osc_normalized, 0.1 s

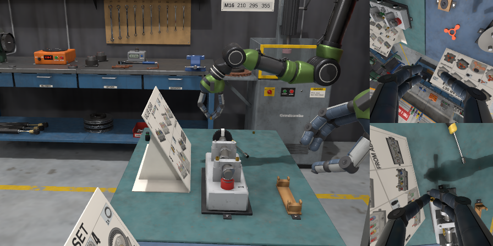R 558 -152 198, 0 -1 -100, -100 4 0, 1, tips 0 -10 145, 12 5 145, -12 10 147. L 409 574 357, 62 -33 -72, -1 91 -42, 36, tips 0 27 145, 12 -26 146, -12 -26 146. Base. Camera 602 1116 585, 4 -95 -32, -100 -5 1

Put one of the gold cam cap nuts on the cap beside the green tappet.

[-0.005, 0.145, 0.016, 0.001, -0.001, 0.072, 1.00, 0.000, 0.000, 0.000, 0.000, 0.000, 0.000, 0.000, 0.000, 0.000, 0.000, 0.000, 0.000, 0.000, 0.000, 0.000, 0.43, 0.000, 0.000, 0.000, 0.000, 0.000, 0.000, 0.000, 0.000, 0.000, 0.000, 0.000, 0.000]
